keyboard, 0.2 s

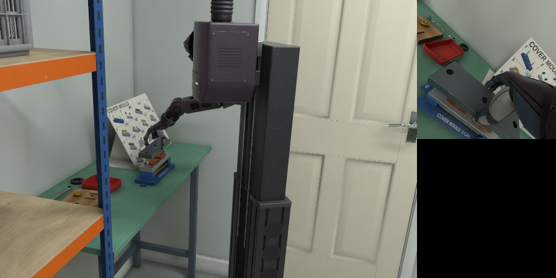R -207 530 1590, 0 100 0, -96 0 28, 51, tips 13 7 105, 20 71 106, 5 71 105, -8 36 47, -18 35 43. Base. Camera 663, 1 30 96, 100 -4 0

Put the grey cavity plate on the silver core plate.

> d1 w5 x15 thumb -2 -13 7 index 1 8 2 middle 0 7 2
